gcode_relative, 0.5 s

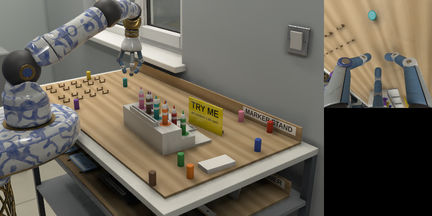R 583 257 110, -8 1 -100, 57 -82 -5, 38, tips 0 -27 147, 23 13 146, -23 14 146. Base. Camera -270 -1221 612, 53 77 -37, 82 -57 -2

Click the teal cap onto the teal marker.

G91 G1 X19.1 Y86.4 Z-27.4 A2.5 B-7.7 C-4.8 S37.4
